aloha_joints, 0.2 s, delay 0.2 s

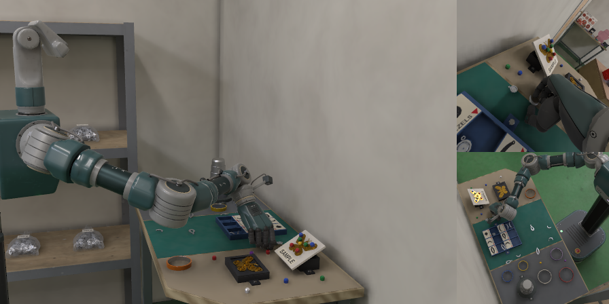R joints 64 41 -70 79 36 -105 122, 617 -317 -5, 11 0 -99, 0 -100 0, 9, tips 17 30 106, 18 64 108, 6 43 74, -10 40 66, -21 39 60. Torso joints 662. Base. Camera -127 -1411 573, 48 85 -22, 87 -49 1
[1.123, 0.722, -1.220, 1.383, 0.634, -1.829, 2.136, 0.09, 0.017, 0.030, 0.106, 0.018, 0.064, 0.108, 0.006, 0.043, 0.074, -0.010, 0.040, 0.066, -0.021, 0.039, 0.060, 0.662, 0.000, 0.000, 0.000]

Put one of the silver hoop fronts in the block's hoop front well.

[1.123, 0.721, -1.220, 1.381, 0.635, -1.827, 2.135, 0.01, 0.017, 0.035, 0.106, 0.019, 0.059, 0.108, 0.006, 0.044, 0.074, -0.010, 0.040, 0.066, -0.021, 0.039, 0.060, 0.662, 0.000, 0.000, 0.000]
